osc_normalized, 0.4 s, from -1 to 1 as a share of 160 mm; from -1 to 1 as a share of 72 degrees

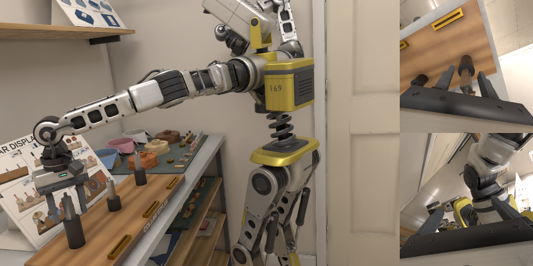R 177 -161 393, -72 -24 -64, -69 19 70, 110. L 92 767 118, 1 0 -100, 13 99 0, 54. Base. Camera -650 991 467, 71 -65 -26, -69 -71 -11

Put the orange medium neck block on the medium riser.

[0.000, 0.000, 0.000, 0.000, 0.000, 0.000, -1.00, 0.053, -0.069, 0.481, 0.001, -0.001, 0.014, -0.10, 0.000, 0.000, 0.000]
